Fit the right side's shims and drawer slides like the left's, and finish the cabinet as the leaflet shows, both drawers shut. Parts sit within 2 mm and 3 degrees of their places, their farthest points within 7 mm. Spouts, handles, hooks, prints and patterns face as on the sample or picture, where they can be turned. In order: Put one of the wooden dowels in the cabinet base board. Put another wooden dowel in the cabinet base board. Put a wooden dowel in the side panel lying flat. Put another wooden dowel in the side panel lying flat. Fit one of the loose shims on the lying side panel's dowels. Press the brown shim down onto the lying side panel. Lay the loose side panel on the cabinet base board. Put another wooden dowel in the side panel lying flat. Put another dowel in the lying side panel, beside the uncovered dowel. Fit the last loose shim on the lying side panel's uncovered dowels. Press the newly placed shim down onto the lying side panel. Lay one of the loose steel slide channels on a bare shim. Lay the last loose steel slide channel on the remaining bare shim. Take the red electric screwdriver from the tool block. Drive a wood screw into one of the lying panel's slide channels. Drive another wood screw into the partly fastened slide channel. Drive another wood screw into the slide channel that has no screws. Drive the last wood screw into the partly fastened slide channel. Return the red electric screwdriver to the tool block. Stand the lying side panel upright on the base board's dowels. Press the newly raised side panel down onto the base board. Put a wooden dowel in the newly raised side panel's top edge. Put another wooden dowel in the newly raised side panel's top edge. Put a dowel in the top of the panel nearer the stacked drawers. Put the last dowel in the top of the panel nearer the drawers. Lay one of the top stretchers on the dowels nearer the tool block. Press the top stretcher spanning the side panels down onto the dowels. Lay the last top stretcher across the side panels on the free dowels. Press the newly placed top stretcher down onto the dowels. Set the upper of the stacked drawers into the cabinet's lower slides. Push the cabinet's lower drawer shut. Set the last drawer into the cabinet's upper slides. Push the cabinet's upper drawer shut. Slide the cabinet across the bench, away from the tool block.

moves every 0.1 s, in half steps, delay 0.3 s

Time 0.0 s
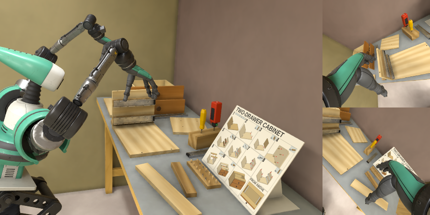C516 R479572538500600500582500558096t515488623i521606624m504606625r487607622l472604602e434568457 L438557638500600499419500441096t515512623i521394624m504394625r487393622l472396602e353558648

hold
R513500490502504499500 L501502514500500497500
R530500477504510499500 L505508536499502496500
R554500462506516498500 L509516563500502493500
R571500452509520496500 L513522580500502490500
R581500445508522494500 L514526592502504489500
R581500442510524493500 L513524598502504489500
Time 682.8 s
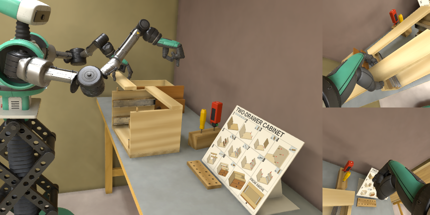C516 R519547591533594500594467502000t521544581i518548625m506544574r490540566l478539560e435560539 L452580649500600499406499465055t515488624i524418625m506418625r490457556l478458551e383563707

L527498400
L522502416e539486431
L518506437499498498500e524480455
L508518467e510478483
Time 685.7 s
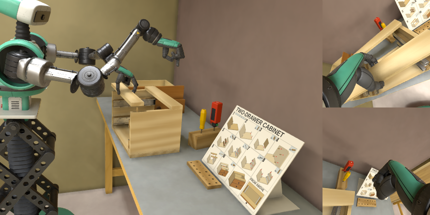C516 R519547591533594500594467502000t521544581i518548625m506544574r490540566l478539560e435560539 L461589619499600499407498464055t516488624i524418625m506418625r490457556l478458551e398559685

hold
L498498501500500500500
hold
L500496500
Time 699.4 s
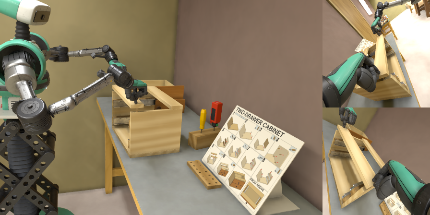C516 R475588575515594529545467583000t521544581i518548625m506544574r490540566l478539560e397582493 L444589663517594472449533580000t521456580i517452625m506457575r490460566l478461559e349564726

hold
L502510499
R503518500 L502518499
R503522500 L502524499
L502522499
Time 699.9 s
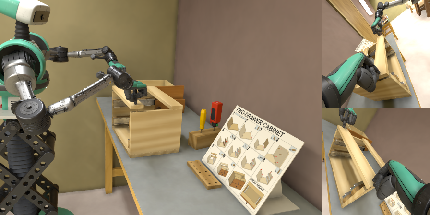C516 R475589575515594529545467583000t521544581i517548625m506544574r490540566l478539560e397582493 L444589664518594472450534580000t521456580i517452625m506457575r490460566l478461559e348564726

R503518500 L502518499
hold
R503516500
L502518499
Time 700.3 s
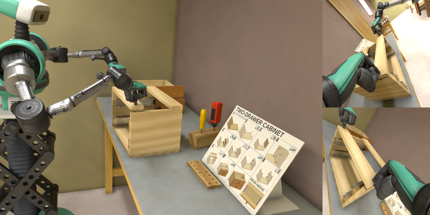C516 R475589575516594529544467583000t521544581i517548625m506544574r490540566l478539560e396582493 L444591664518594472450534579000t521456580i517452625m506457575r490460566l478461559e348565726

R503520500 L502522499
R503522500 L502526499
hold
Ri500498499
R504522502 L503522498
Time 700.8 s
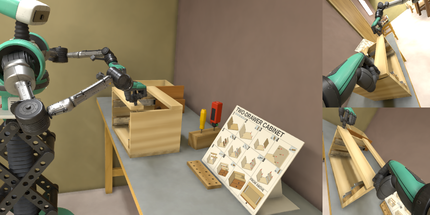C516 R475590575516594530544466583000t521544581i517549625m506544574r490540566l478539560e396582493 L444591664519594471450534579000t521456580i517452625m506457575r490460566l478461559e348565726

hold
hold
Ri501495498 L503524498
L503528498
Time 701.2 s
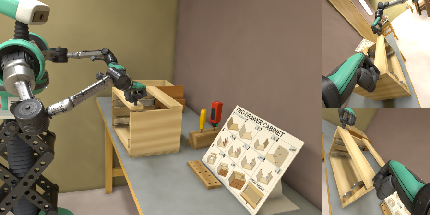C516 R475589575516594530544466583000t521544581i517549625m506544574r490540566l478539560e396583493 L444592664519594471450534579000t521456580i517452625m506457575r490460566l478461559e348565726

hold
hold
hold
L503526498
Ri501495498 L503528498
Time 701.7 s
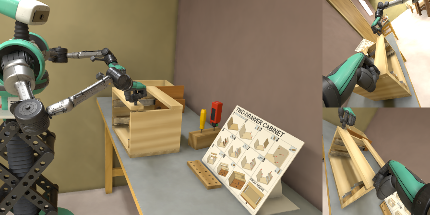C516 R475590575516594530544466583000t521544581i517549625m506544574r490540566l478539560e396583493 L444592664519594471450535579000t521456580i517452625m506457575r490460566l478461559e348565726

Ri501494498
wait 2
R504516499 L503532498
R504510499i501494498 L503536498e500500500
hold
L502534499i500499500
R504520502 L502526499
R504530502 L502516499
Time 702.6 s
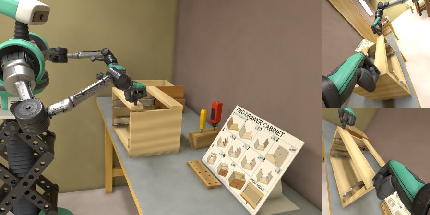C516 R475590575516594529544467583000t521544581i517549625m506544574r490540566l478539560e396582493 L444592664519594471450535579000t521456580i517453624m506457575r490460566l478461559e348564726

R503534500 L503514498i500498501
Ri501495498 Li500497501
Li500499500
Li500501499
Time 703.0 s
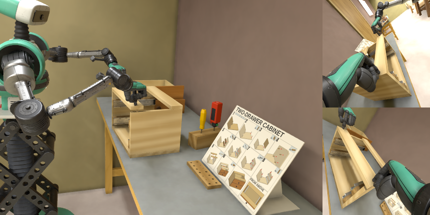C516 R475590575517594530544466583000t521544581i517548624m506544574r490540566l478539560e396583493 L444592664519594471450534579000t521456580i517451625m506457575r490460566l478461559e348564726

Li500499500
Ri501493497
R504530499
R504514499i501494498 L503504498
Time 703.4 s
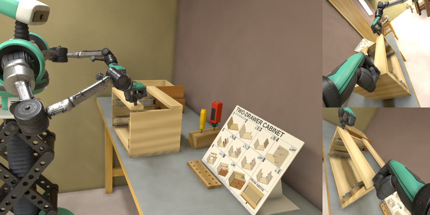C516 R475590575517594530544465583000t521544581i517548625m506544574r490540566l478539560e396583493 L444592664518594472450534579000t521456580i517453624m506457575r490460566l478461559e348564726

R504496499i501495498 L503498498
R502492499i501493497
L500498500i499498501
Ri500499500 L497498500
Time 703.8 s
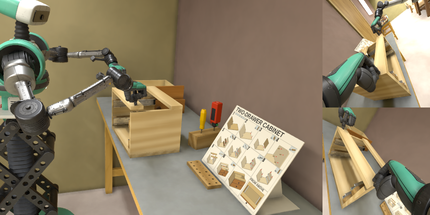C516 R476589575515595529545467583000t521544580i518544623m506544574r490540566l478539560e397582493 L445592664517594472449533580000t521456580i518454624m506457575r490460566l478461559e348564726

R498498501i500502501
hold
Ri500502501
Ri499502501 Li500501500
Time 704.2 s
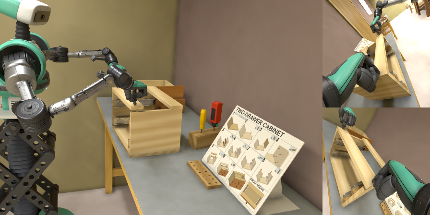C516 R475588575515595529545468583000t521543581i518544623m506544574r490540566l478539560e397582493 L444592663517594472449533580000t521456580i517452625m506457575r490460566l478461559e348564726

Ri499502501
R499502498
hold
R500502500
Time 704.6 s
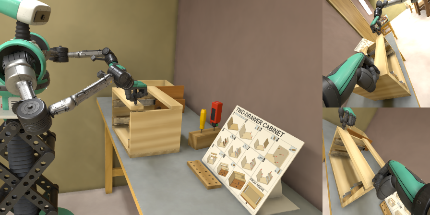C516 R475588575515595529545468583000t521544581i517546624m506544574r490540566l478539560e397582493 L445592663517594472449533580000t521456580i517453624m506457575r490460566l478461559e348564726

Ri500501500
hold
hold
R500508500i500498500
R502518499
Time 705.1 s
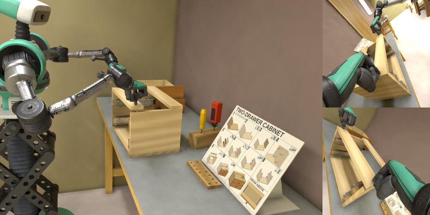C516 R475589575515595529545468583000t521544581i517547624m506544574r490540566l478539560e397582493 L445592663517594472449533580000t521456580i517453624m506457575r490460566l478461559e348564726

R502524499i500499500
R502530499
R503532498i500501500
hold
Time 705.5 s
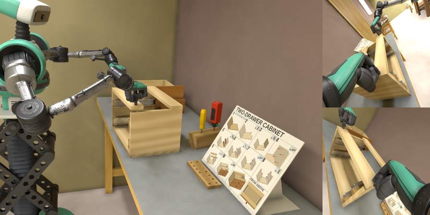C516 R475589575515594529545467583000t521544581i517547624m506544574r490540566l478539560e396582493 L444592663517594472449533580000t521456580i517453624m506457575r490460566l478461559e348564726

Ri500501500
Ri500502501
hold
R503532500
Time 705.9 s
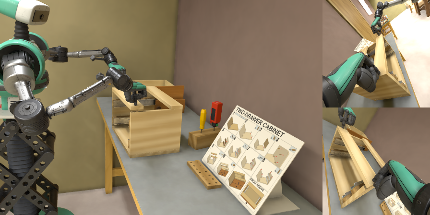C516 R475590575516594530544466583000t521544580i517547624m506544574r490540566l478539560e396583493 L444592664518594472450533580000t521456580i517453624m506457575r490460566l478461559e348564726

R504534502i500501500
hold
Ri500499500
Ri499502501
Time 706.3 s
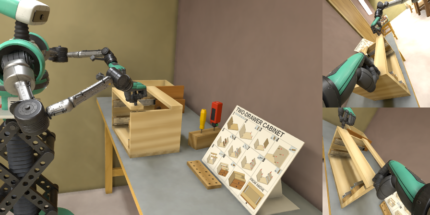C516 R475590574517594530544466583000t521544581i517549625m506544574r490540566l478539560e396583493 L444592663518594472450533580000t521456580i517453624m506457575r490460566l478461559e348564726

Ri499502501
R503532500i499500500
R506514501i500499500
R504496502
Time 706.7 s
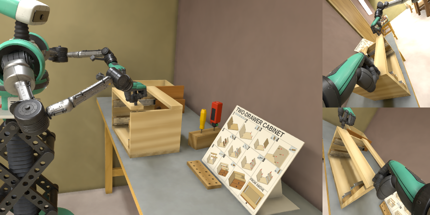C516 R475590575517594530544465583000t521544581i517548625m506544574r490540566l478539560e396583493 L444592663518594472450533580000t521456580i517453624m506457575r490460566l478461559e348564726

R504494502
R503494500
hold
Li500498501
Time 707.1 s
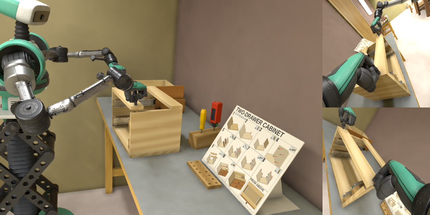C516 R476589575515595529545468583000t521544581i517548624m506544574r490540566l478539560e397582493 L445592664517594472449533580000t521456580i517453624m506457575r490460566l478461559e348564726

hold
Li500499500
R500506500
R500514500
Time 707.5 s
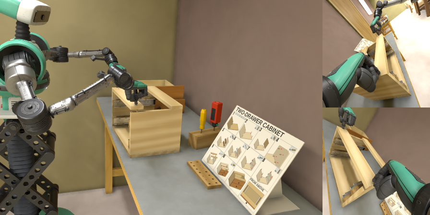C516 R476589575515595529545468583000t521544581i517547624m506544574r490540566l478539560e397582493 L445592663517594472449533580000t521456580i517452624m506457575r490460566l478461559e348564726

R500522500 Li499498501
R500528500 Li500500501
R500532500 Li500501500
hold
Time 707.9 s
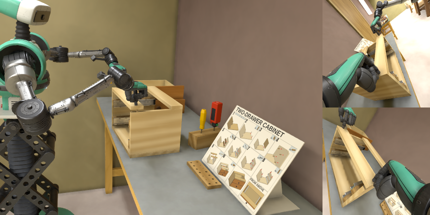C516 R476589575515594529545467583000t521544581i517547624m506544574r490540566l478539560e397582493 L445592663517594472449533580000t521456580i517452624m506457575r490460566l478461559e348564726

hold
R502532503
hold
R502522503
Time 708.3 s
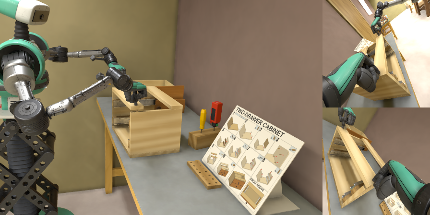C516 R475590574517594530544466583000t521544581i517549625m506544574r490540566l478539560e396583493 L444592663518594472450533580000t521456580i517452625m506457575r490460566l478461559e348564726

R502504503
R502494503
R501494502
Ri500499500
Ri500501500
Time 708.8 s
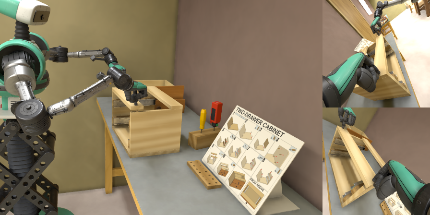C516 R476589575515595529545468583000t521544581i517548624m506544574r490540566l478539560e397582493 L445592663517594472449533580000t521456580i517452625m506457575r490460566l478461559e348564726

hold
hold
R503510500i500502501
R500518500i500502501
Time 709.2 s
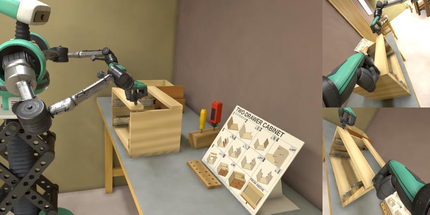C516 R475589575515595529545468583000t521544581i518546624m506544574r490540566l478539560e397582493 L445592663517594472449533580000t521456580i517452625m506457575r490460566l478461559e348564726

R500524500
R500530500i499502501
R501532502
hold
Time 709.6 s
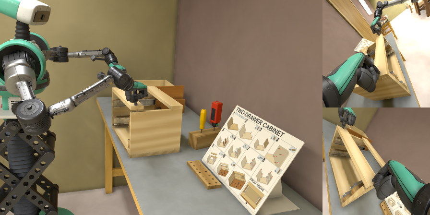C516 R476590574516594529544466583000t521544581i518547624m506544574r490540566l478539560e396582493 L444592663518594472450533580000t521456580i517452625m506457575r490460566l478461559e348564726

Ri499502501
hold
Ri500502501
R504534502
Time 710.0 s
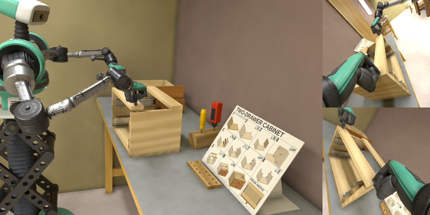C516 R475590574517594530544466583000t521544581i517548624m506544574r490540566l478539560e396583493 L444592663518594472450533580000t521456580i517452625m506457575r490460566l478461559e348564726

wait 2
R502514503i499502501
R502498503
R504494502
Ri500501500
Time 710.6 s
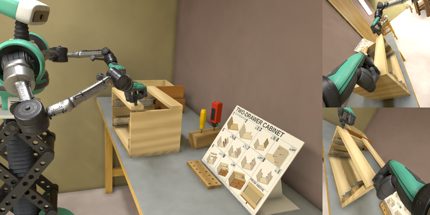C516 R475590574516594530544466583000t521544581i517548624m506544574r490540566l478539560e396583493 L444592663518594472450533580000t521456580i517452625m506457575r490460566l478461559e348564726

Ri500499500
hold
Ri500499500
hold
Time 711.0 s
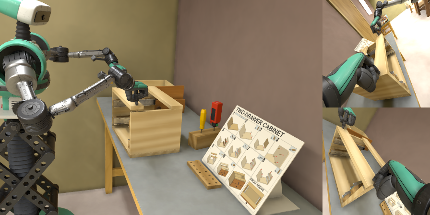C516 R476589574515595529545468583000t521544581i517549625m506544574r490540566l478539560e397582493 L445592664517594472449533580000t521456580i517452625m506457575r490460566l478461559e348564726

R500506500
R498514501
R498520501
R498526501
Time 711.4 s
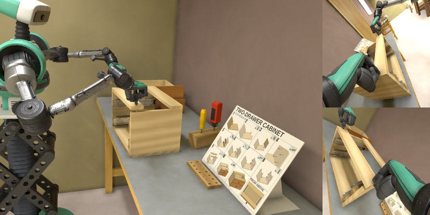C516 R476589574515595529545468583000t521544581i517548625m506544574r490540566l478539560e397582493 L445592663517594472449533580000t521456580i517452625m506457575r490460566l478461559e348564726

R501530502
hold
R502530503
Ri500498499
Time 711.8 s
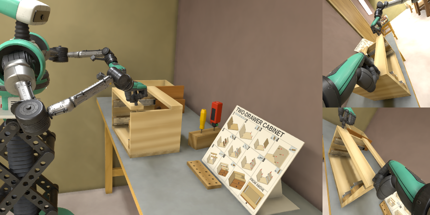C516 R476590574516594530544466583000t521544581i517549625m506544574r490540566l478539560e396583493 L444592663518594472450533580000t521456580i517452625m506457575r490460566l478461559e348564726

hold
hold
R501534502i501497499
Ri501496499
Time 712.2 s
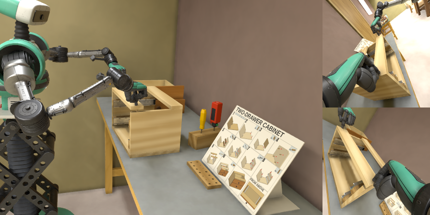C516 R476589574517594530544466583000t521544581i517549625m506544574r490540566l478539560e396583493 L444592663518594472450533580000t521456580i517452625m506457575r490460566l478461559e348564726

hold
Ri500497499
hold
hold
R502514503
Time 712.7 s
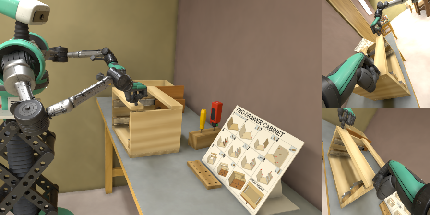C516 R476590574517594530544465583000t521544581i517548625m506544574r490540566l478539560e396583493 L444592663518594472450533580000t521456580i517452625m506457575r490460566l478461559e348564726

R501498502
R502494503
hold
hold
Ri500501500
